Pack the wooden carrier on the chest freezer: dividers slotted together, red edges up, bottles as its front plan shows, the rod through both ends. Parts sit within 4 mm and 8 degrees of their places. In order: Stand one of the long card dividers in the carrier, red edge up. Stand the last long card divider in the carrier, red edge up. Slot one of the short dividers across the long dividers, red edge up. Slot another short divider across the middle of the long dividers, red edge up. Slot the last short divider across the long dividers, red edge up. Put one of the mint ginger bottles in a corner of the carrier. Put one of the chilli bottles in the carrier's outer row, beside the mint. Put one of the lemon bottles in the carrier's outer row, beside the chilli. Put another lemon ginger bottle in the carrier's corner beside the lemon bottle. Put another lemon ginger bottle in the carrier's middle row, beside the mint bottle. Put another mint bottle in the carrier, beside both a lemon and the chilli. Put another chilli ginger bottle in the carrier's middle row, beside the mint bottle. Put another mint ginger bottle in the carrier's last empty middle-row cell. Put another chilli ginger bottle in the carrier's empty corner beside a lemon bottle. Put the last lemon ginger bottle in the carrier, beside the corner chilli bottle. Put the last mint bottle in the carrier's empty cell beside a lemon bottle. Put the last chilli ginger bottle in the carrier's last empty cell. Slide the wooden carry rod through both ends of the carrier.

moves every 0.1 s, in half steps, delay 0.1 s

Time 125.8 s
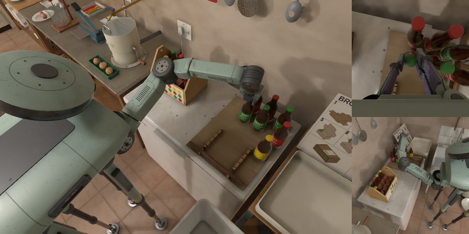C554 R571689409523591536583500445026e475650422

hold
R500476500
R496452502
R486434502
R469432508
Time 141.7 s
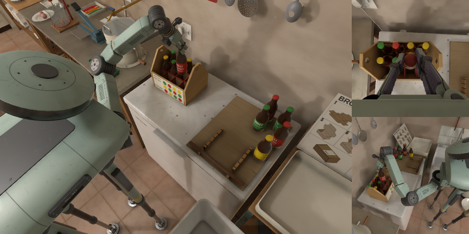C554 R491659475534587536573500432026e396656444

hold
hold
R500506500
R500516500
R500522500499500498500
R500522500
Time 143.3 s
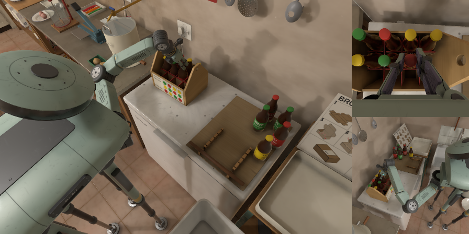C554 R491687475534587536573499432026e390672447

R499514498
hold
hold
R500500500500500500511
hold
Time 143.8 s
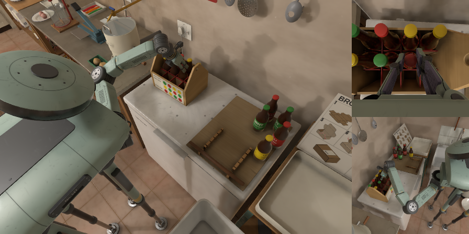C554 R491690475534587536573499432026e389675447

hold
hold
R499496498
R495472494
R490446489
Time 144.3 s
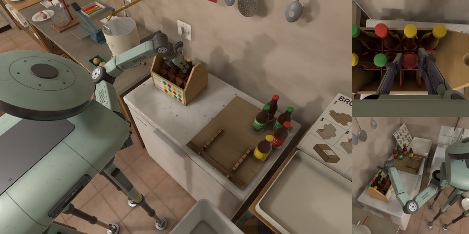C554 R491689475534587536573499432037e389675447

R498430486500502500500
R513428481498504501500
R538428469499508503500
R559432452499512503500
R577446437499516503500
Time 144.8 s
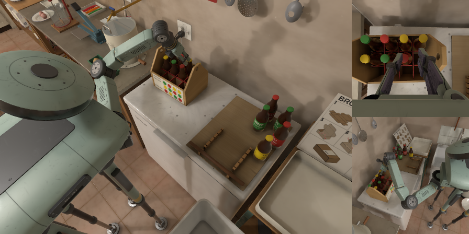C554 R495671469535587534570499429037e394664446

R585466431498516501500e580466504
R590486429498516501500e580478504
R589502427498516501500e579486503
R590510424501518502500e580488500
R589514427500516500508
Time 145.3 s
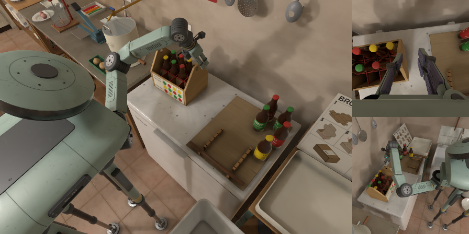C554 R518666451538589527559499419037e414655447

R589514427498516501500
R591514426498516501500
R590512424500518500500
R588514425500518500500
R587512428498516501500
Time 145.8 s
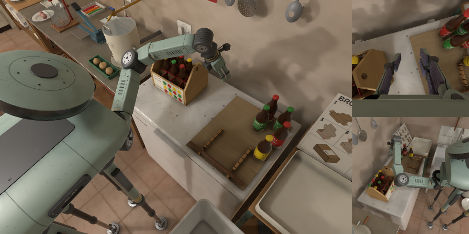C554 R541669431540589521547500411045e436652444

R589512427498516501500e590504471
R591514426500516500500
R591516426500518500500
R589514427500518500500
R589514427500516500500
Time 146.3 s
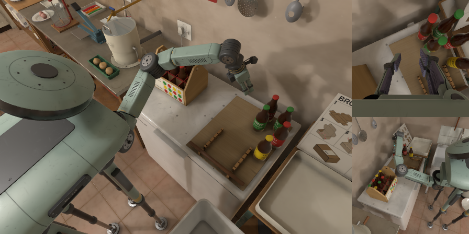C554 R564673412541590514533500406045e459652435

R586512428500516500500
R581512433500514500500
R564516448500512500500
R544520466500508500500
R520514486
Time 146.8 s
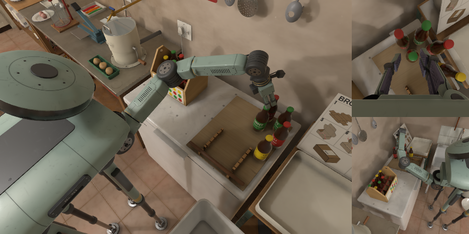C554 R584677395541591509521500402045e479653420

R505504497
hold
hold
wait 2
R501500502
hold
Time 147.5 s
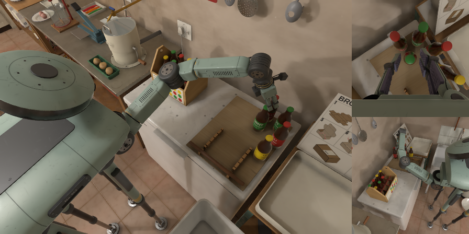C554 R586678394541591508520500402045e481654418

hold
hold
R498516501
R498532501
R498544501
R499542498500502500500
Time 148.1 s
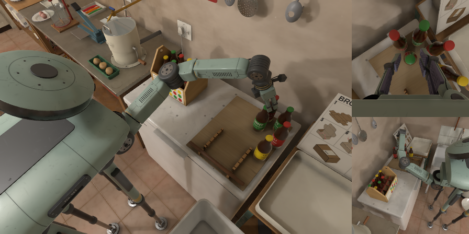C554 R586681394541591508520500402045e481655420

R499534498
R500526500
hold
R500504500
R500500500
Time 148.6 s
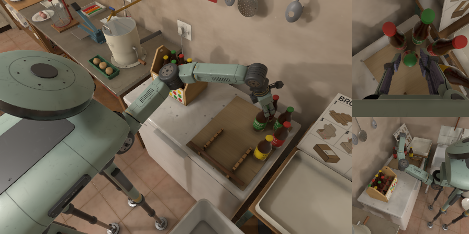C554 R585689394541591508519500402045e480659422

R500500500500500500460
R501500502500500500460
R500500500500500500460
R500500500500500500462
hold
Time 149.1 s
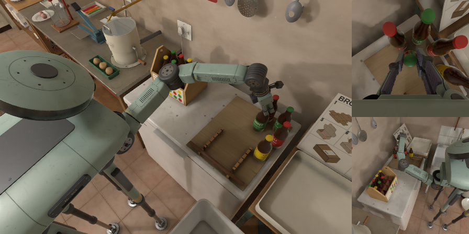C554 R585689394541591508519500402027e480659422

hold
hold
hold
hold
hold
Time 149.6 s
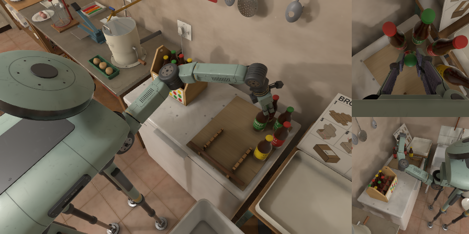C554 R585689394541591508519500402026e480659422

hold
hold
R498476501
R496454502
R486436504500504500500
R472438511500508500500e481480507
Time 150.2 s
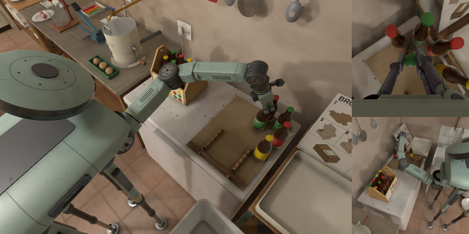C554 R585685394541591508519500402026e480657421

R449448524499514498500e460490532
R428458534499520498500e439498553
R411464542500522500500
R404462545501524502500
R404462545500526500500
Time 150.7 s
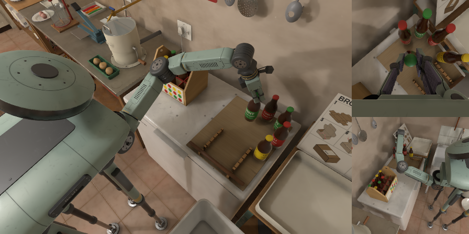C554 R571673401542591502506500400026e468654430

R402460546500526500500
R404462545500526500500
R402464546501526502500
R401464547498526501500e429518532
R402464544498526501500e435520526
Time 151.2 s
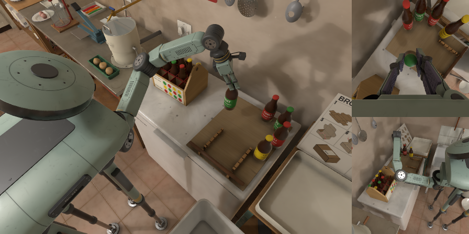C554 R546663413542591493483500401026e447656442

R402462546500526500500e425504520
R402462546500526500500e417488513
R401462547500526500500e422490508
R402464546500526500500e424486503
R402464546500526500500e416476496
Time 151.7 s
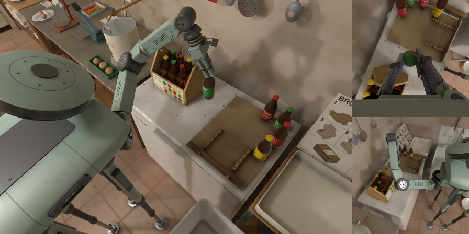C554 R520654425539591483461500408026e428657447

R402462546500526500500e422472490
R406464549500526500500e430476487
R413470554500526500500e443482487
R429482560500524500500e460488490
R449496566500522500500e476490491
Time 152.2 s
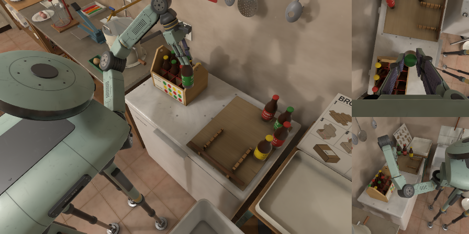C554 R496645438534591475440500420026e409651445

R475512569501520502500e499498498
R500524566500518500500e520506506
R522532560500516500500e535508508
R533536555500514500500e541506507
R541536545500512500500e546504505
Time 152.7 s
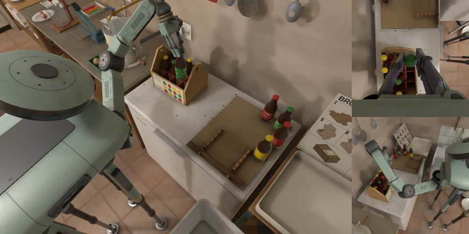C554 R491649455529591469427500432026e410651445

R543536539500512500500e548506504
R540532534500510500500e546506503
R533526528502508499500e538504502
R519514517e522502500
R507504506e509500500
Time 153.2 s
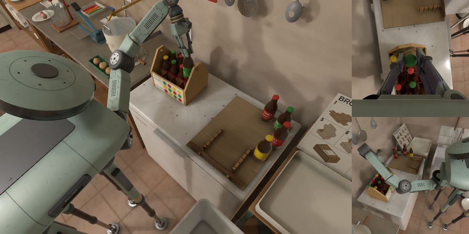C554 R501658465526591466420500440026e421653446

Re503498501
hold
hold
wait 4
R503506496
R506516493
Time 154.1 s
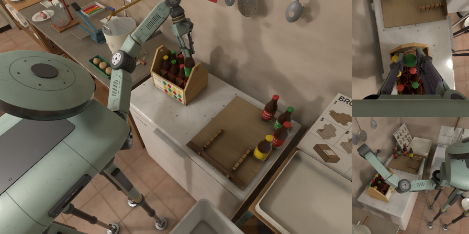C554 R502659466525591466420500440026e422653446

R507522492498500501500
R506520495
R505522496e489502501
R501526497e479496499
R498534501e479504501
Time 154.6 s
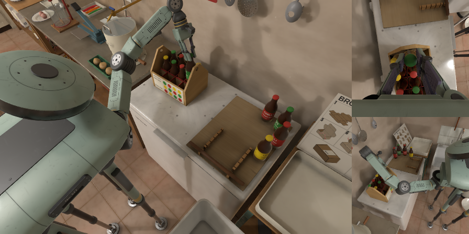C554 R503665464525591466420499440026e420656447

R498546501e482522509
R500562500e478534510
R500572500
R498566501
R497556499
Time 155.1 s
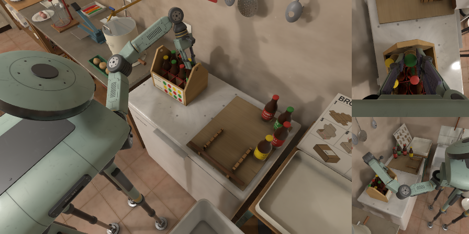C554 R503679464525591466420500440026e414662449

R499542498
R500528500
R500512500
hold
hold
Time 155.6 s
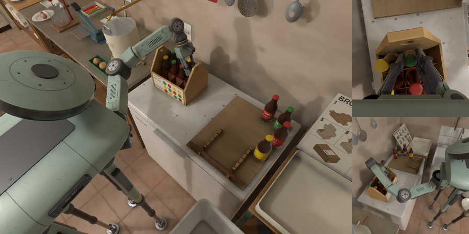C554 R503690464525591466420500440026e412668450

R500500500500500500511
hold
hold
hold
hold
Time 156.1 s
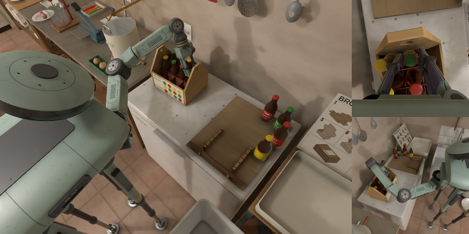C554 R503690464525591466420500440037e412668450

hold
R497486504
R494460507
R496434506500498500500
R504414505500492500500
R517416499497486499500
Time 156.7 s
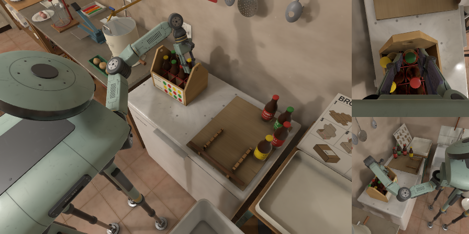C554 R503682465526590466420500439037e413664449

R529432491496480497500
R545454479499474498500
R563470466499470498500
R581486451498468496500
R590498446498466496500
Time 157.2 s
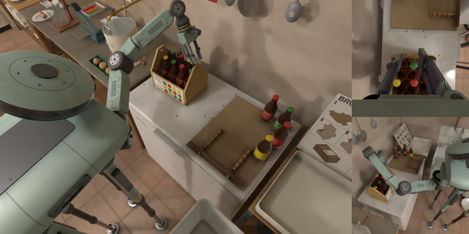C554 R512666461533590470434499425037e420654446

R596506441497464495500
R599512442497462495500
R595514444497462495508e543502497
R599514442499462494500e551504496
R598514440499462494500e559508494
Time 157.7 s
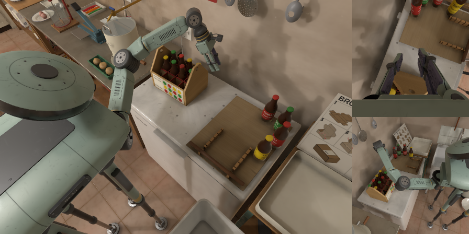C554 R536668446544588481461499408037e429652445

R596512441499462494500e566504489
R598512440499462494500e579510485
R599512442502462495500e581500475
R597514443502462495500e583502470
R597514443501462493500e586498462
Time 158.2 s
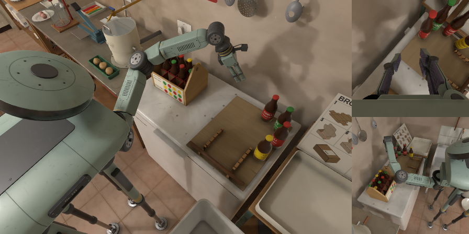C554 R562671431551586497494500400045e447653441

R597514443501462493500e590498453
R599514442502462495500e599508442
R595514444502462495500e601508432
R593514445502462495500e595502420
R578514454505468496500
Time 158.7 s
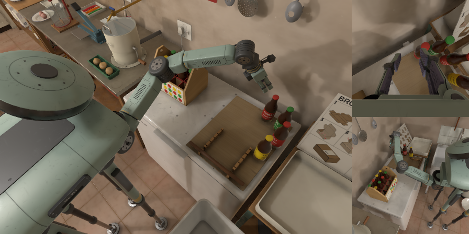C554 R587675416553584515528500404045e472654427

R553518468503478496500
R532518483501488497500
R514510496502494499500
R503502501502498499500
hold
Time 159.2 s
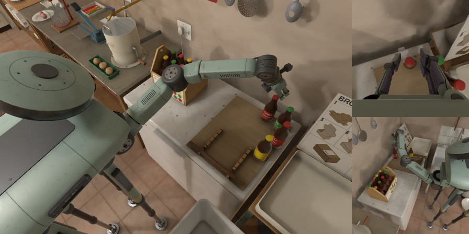C554 R600678408551582525544500410045e485654414

hold
hold
hold
R501502502
hold
hold
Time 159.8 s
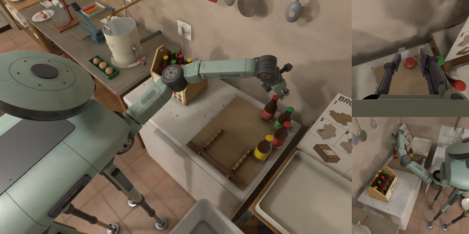C554 R600678408551582526544500410045e485654414

hold
R498516501
R498534501
R498542501
R500540500
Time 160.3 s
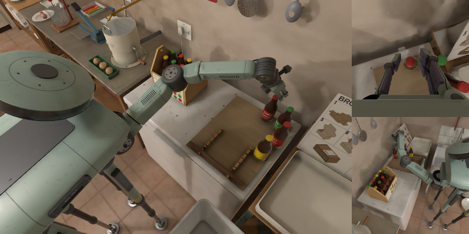C554 R600682408551582526545501410045e484655415

R500534500
R500526500
R500514500
hold
hold
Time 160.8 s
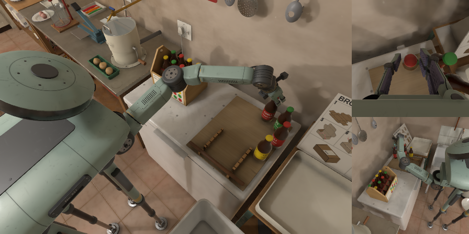C554 R600689408551582526544500410045e484659418

R500500500500500500460
R500500500500500500460
R500500500500500500460
R500500500500500500460
hold
hold
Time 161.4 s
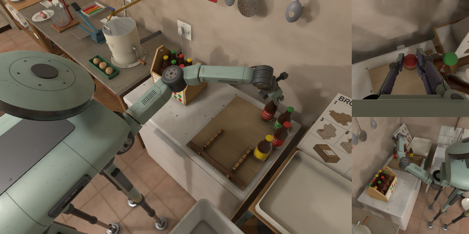C554 R600689408551582526544500410027e484659418

hold
hold
hold
hold
hold
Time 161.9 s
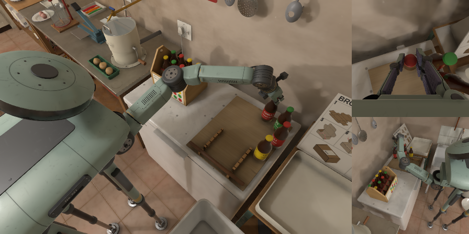C554 R600689408551582525545500410026e484659418

hold
R498476501
R496452500500500500500
R483434501499496498500
R462436505500492500500
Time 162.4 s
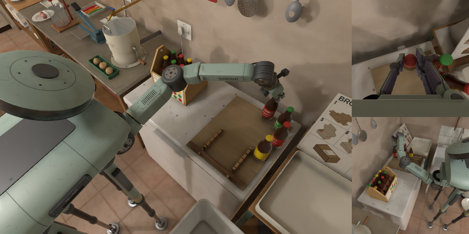C554 R599684409551582525545500411026e484657417

R434450514502488499500e460480532
R410462520500482500500e446492550
R395470525500478500500e441502557
R389470526500478500500e439502553
R389468526500478500500e435494546
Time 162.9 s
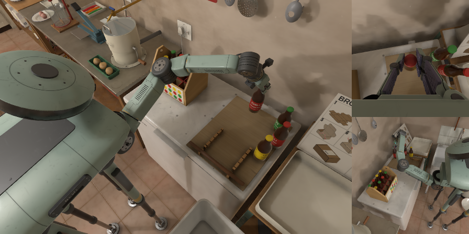C554 R579673413547582533557500418026e473652425

R387464527500476500500e430484540
R386464525500476500500
R389468522498478501500
R389470524499476503500
R386470525501476502500e418472519
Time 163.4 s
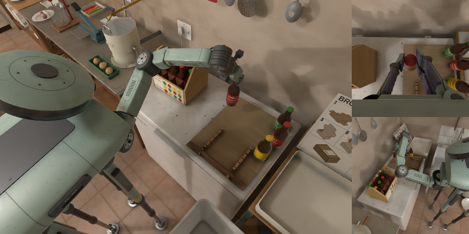C554 R549665420540582541572499431026e455649436

R387470527500476500500e414472514
R387470527500476500500
R386468525501476502500
R385468523501478502500
R387468523498478501500
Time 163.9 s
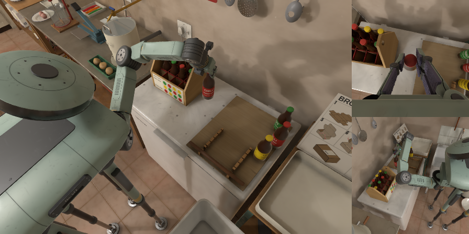C554 R520657427530582549585500447026e433643440

R386468525500476500500e403476491
R388474535500474500500e400478485
R394480548500472500500e401484483
R403490566498470501500e412498486
R410498580501468502500e412494478
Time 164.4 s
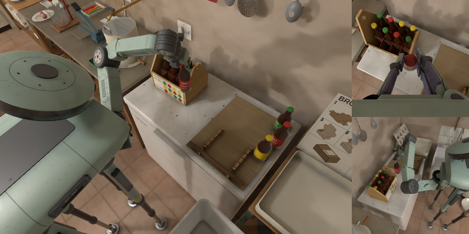C554 R492651436519582554594499467026e409640439

R420508589501466502500e419492474
R431510592500466500500e437498479
R438514598500466500500
R441516599500466500500
R447514589500470500500
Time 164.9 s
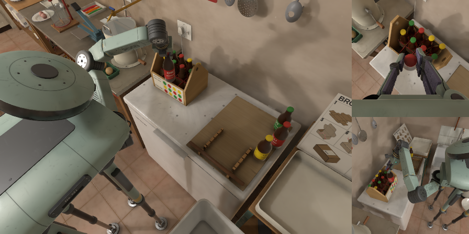C554 R473654461502582557600500497026e390640434

R452512576500474500500
R458510566500478500500
R462510560502480499500
R467510551502482499500
R470512541500484500500
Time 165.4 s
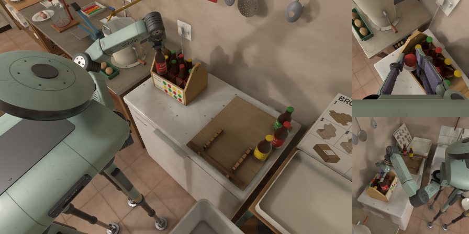C554 R461658479489582556598500519026e385642433

R483506526
hold
hold
hold
hold
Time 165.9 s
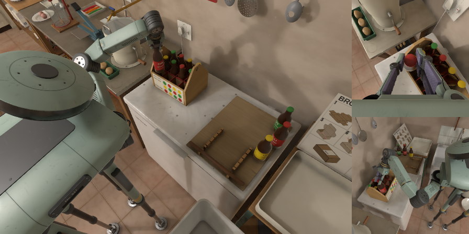C554 R458659484486582556597500524026e385643433

hold
R499496498
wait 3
R495500504500498500500
R491506509501496497500e496512506
R493516508501494497500
R497524504500492500500
R502528499499490503500
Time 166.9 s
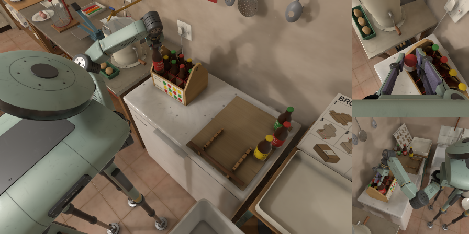C554 R457661485486582555596499526026e384645434

R501530497500488500500
R499534498500488500500
R499542498500488500500
R501558497500492500500
R501574497
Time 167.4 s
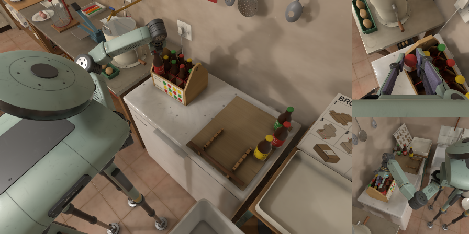C554 R457670485480582554593500536026e385647436

R498572501
R500560500
R501546497
R499532498
R499514498
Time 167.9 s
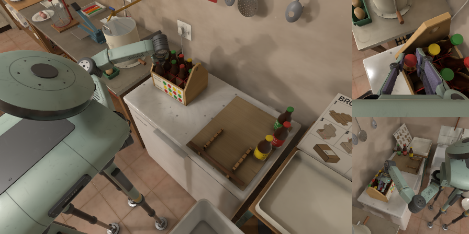C554 R457688485479582553593500537026e382654438

hold
hold
hold
R500502500500500500511
hold
hold
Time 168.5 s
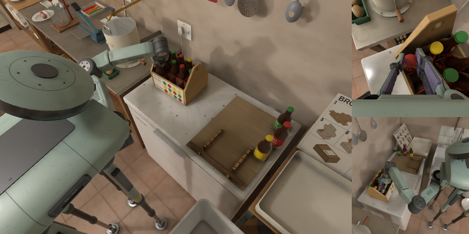C554 R457690485479582554593499537027e382655439

R500500500
hold
hold
R502486495
R505460487
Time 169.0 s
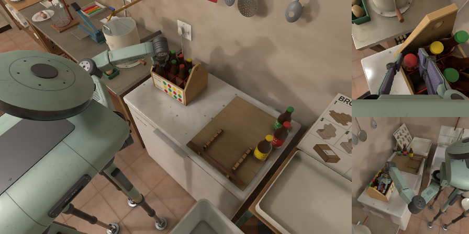C554 R457690485479582553593499537037e382655439

R508444481500502500500
R515444480500504500500
R529458468500508500500
R547476449498512501500e530488508
R564490430498518501500
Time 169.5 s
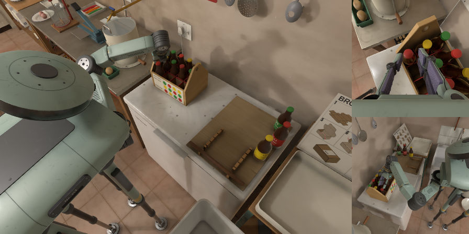C554 R462678479482582554594499533037e385649437

R573498421498522501500
R578498417499524498500
R580498416497524499500
R580498416497524499500
R578498417497522499500e570486507
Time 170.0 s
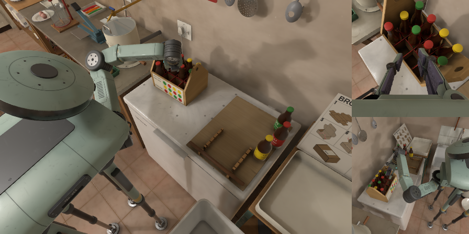C554 R481677457492583556599500514037e397646440

R578498417497522499500e573488505
R581498415497524499500e579488503
R581500415498524501500
R579502418498524501500
R579500418497524499508
